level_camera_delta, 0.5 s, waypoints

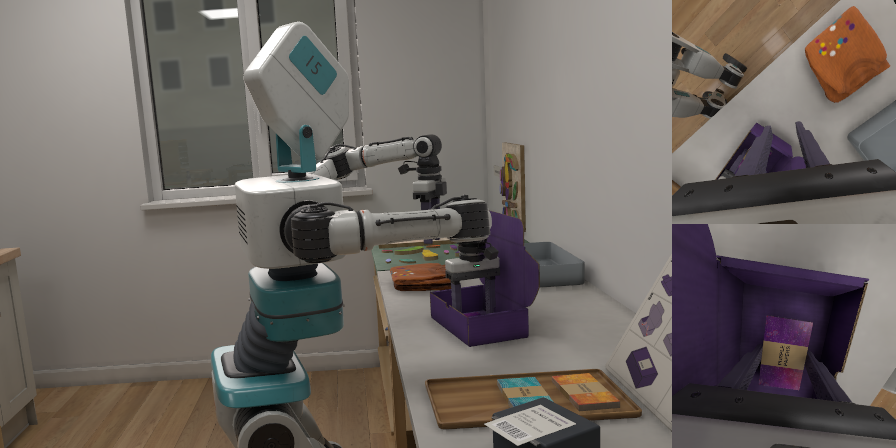R 319 542 1545, 0 100 0, -97 0 -23, 76. L 248 357 1748, 0 100 0, 53 0 85, 44. Base. Camera 559, -1 17 99, 100 7 0

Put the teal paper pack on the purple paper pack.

R500487500501500500513 L501501500500499500500 B500500500
